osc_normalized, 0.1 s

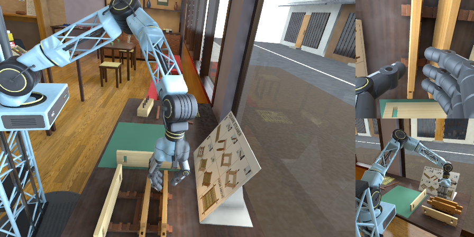R 607 -384 137, -7 1 -100, -98 17 7, 27, tips 0 -27 176, 30 24 178, 0 24 178, -30 24 178. Camera 479 -937 663, 23 86 -45, 97 -21 9

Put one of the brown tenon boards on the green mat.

[0.000, -0.005, -0.005, 0.000, 0.000, 0.000, 0.64, 0.000, 0.000, 0.000, 0.000, 0.000, 0.000, 0.000, 0.000, 0.000, 0.000, 0.000, 0.000]
